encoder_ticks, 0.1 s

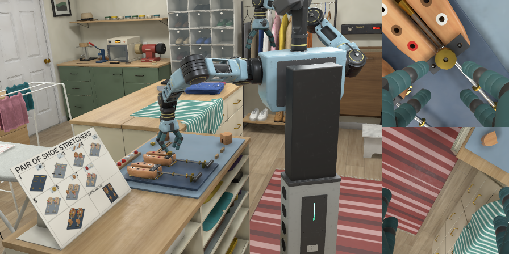R joints 134 -14 -120 35 147 -105 -45, 469 63 1375, 0 0 -100, 0 100 0, 112, tips 19 -66 131, 19 66 131, -19 66 131, -19 -66 131. L joints 69 137 -105 121 -92 58 -87, 122 566 989, 0 0 -100, 35 -94 0, 34, tips 19 25 131, 19 -25 131, -19 -25 131, -19 25 131. Torso joints 828. Base. Camera -1503 590 1605, 95 -7 -31, -9 -99 -5
3568,1894,681,2448,3717,854,1532,112,19,-66,131,19,66,131,-19,66,131,-19,-66,131,2838,3605,859,3422,996,2709,1060,34,19,25,131,19,-25,131,-19,-25,131,-19,25,131,828,0,0,2048

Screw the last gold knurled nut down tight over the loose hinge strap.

3567,1893,680,2445,3716,853,1530,112,19,-66,131,19,66,131,-19,66,131,-19,-66,131,2838,3604,859,3422,995,2709,1062,35,19,25,131,19,-25,131,-19,-25,131,-19,25,131,828,1,0,2048
